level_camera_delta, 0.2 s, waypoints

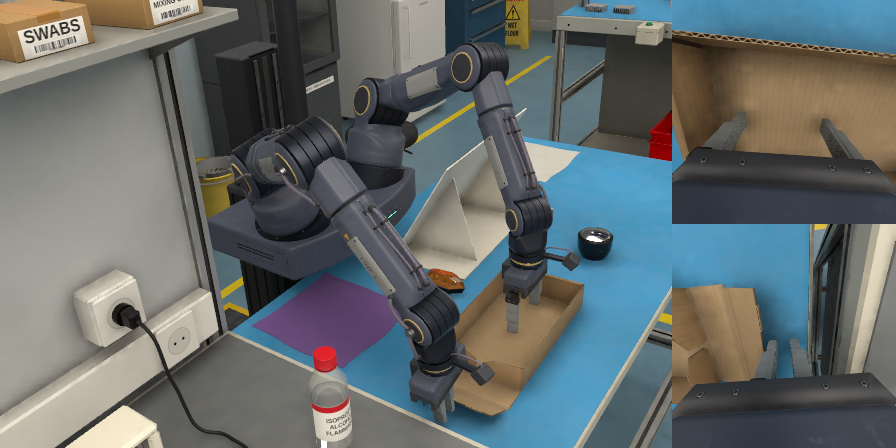R 114 857 913, 10 98 15, -58 18 -79, 17. L 313 865 1187, 0 100 0, -59 0 -81, 99. Base. Camera 880, -4 47 88, 100 8 0

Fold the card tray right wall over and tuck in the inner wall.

R500504501500500500500 L498513502500500501500
